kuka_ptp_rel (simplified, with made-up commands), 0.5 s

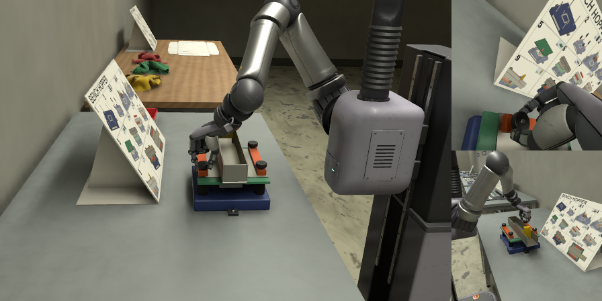R joints 151 16 48 124 -79 -69 123, 417 -37 107, 0 0 -100, 82 -58 0, 9, tips 9 24 104, 14 54 105, 6 38 53, -8 36 47. Torso joints 635. Base. Camera 476 884 522, -11 -92 -38, -99 10 4

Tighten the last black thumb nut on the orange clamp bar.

PTP_REL {A1 -1.67, A2 -6.14, A3 -0.85, A4 -7.69, A5 10.69, A6 -7.07, A7 10.13}
GRIP(0.0)
SET_thumb({thumb_x 1.3, thumb_y -20.0, thumb_z 15.8})
SET_index({index_x -5.4, index_y 19.9, index_z 17.9})
